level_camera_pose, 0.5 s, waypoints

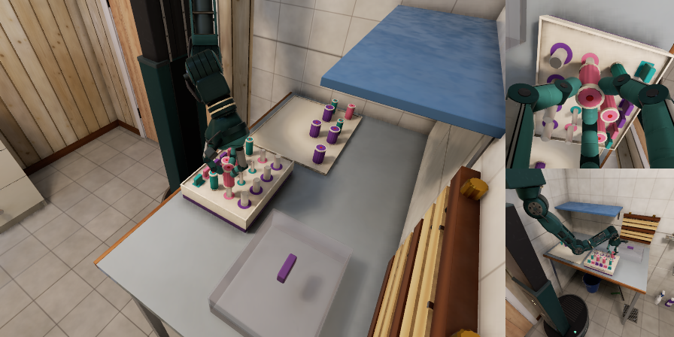R -43 474 503, 0 100 0, -68 0 73, 22, tips 0 -19 152, 17 10 151, -17 10 151. Base. Camera 1468, 3 68 73, 100 -4 0
R489618376500600500432500573022t500500500i500500500m500500500 B500500500

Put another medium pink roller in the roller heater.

R489626376499600500432500573007t500518491i480487488m520486487
